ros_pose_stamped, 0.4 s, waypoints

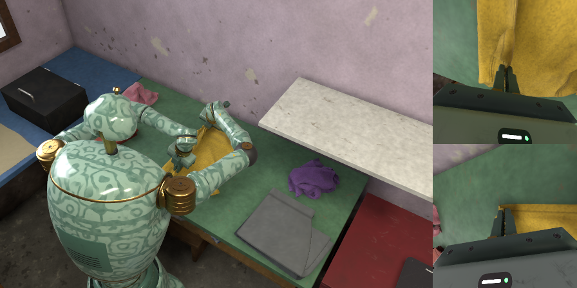R 694 -113 29, 41 31 -86, -7 -93 -37, 4. L 385 -89 42, -3 26 -96, -25 -94 -25, 4. Base. Camera -551 -620 1296, 65 25 -72, 35 -94 0
right_pose: {position: {x: 0.6942, y: -0.1131, z: 0.0294}, orientation: {x: -0.961, y: 0.072, z: -0.202, w: 0.177}}
right_gripper: {position: 0.0040}
left_pose: {position: {x: 0.3847, y: -0.0887, z: 0.0423}, orientation: {x: -0.984, y: 0.121, z: 0.030, w: 0.130}}
left_gripper: {position: 0.0043}
base: {forward: 0.0000, left: 0.0000, turn_left: 0.000}

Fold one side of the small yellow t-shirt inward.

right_pose: {position: {x: 0.6935, y: -0.1166, z: 0.0236}, orientation: {x: -0.959, y: 0.069, z: -0.202, w: 0.188}}
right_gripper: {position: 0.0059}
left_pose: {position: {x: 0.3831, y: -0.0963, z: 0.0305}, orientation: {x: -0.984, y: 0.121, z: 0.029, w: 0.129}}
left_gripper: {position: 0.0000}
base: {forward: 0.0000, left: -0.0001, turn_left: 0.000}
